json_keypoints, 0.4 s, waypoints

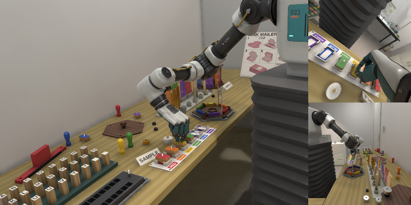R 298 -324 44, 1 0 -100, -28 96 0, 0, tips 16 37 123, 17 54 123, 6 44 67, -10 40 59, -21 40 54. Base. Camera 1015 450 546, -59 -74 -32, -76 64 -10
{"arm": {"points": [297.3, -323.5, 163.9, 300.7, -333.5, 44.0, 295.1, -314.3, 43.9], "thumb": [15.8, 37.4, 122.7], "index": [16.6, 53.6, 123.4], "middle": [6.5, 43.9, 67.4], "ring": [-9.6, 39.8, 59.4], "little": [-21.1, 39.5, 53.9]}, "base": [0.0, 0.0, 0.000]}

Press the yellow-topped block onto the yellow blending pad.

{"arm": {"points": [296.7, -325.5, 157.0, 299.4, -335.4, 37.0, 294.2, -316.1, 36.9], "thumb": [15.8, 40.5, 121.8], "index": [16.6, 50.5, 122.6], "middle": [6.4, 43.8, 66.1], "ring": [-9.7, 39.9, 58.8], "little": [-20.8, 39.7, 53.1]}, "base": [0.5, -0.2, 0.000]}
